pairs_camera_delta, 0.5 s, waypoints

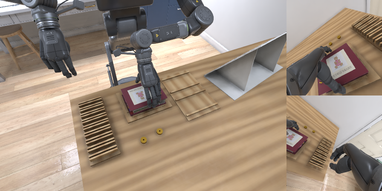R -251 -87 524, 0 62 79, 31 75 -59, 10, tips 15 34 124, 24 59 125, 7 59 125, -10 40 66, -22 39 60. L 0 -10 661, -10 63 77, -40 -74 55, 96, tips 16 25 116, 21 -121 114, 4 -128 114, -13 -120 113, -28 -112 97. Base. Camera 556, 0 -62 -79

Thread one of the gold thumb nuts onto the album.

R: position x=+0 y=+0 z=+0 grip=-1 thumb thumb_x=+1 thumb_y=+0 thumb_z=+0 middle middle_x=+0 middle_y=+1 middle_z=+0 ring ring_x=+0 ring_y=+0 ring_z=+0 little little_x=+0 little_y=-1 little_z=-1 | L: position x=+0 y=-24 z=-31 thumb thumb_x=-1 thumb_y=+9 thumb_z=-6 index index_x=+0 index_y=-7 index_z=-5 middle middle_x=+0 middle_y=+0 middle_z=-3 ring ring_x=+0 ring_y=-8 ring_z=-6 little little_x=-2 little_y=-11 little_z=-11 | base forward=+0 left=+0 turn_left=+0.0
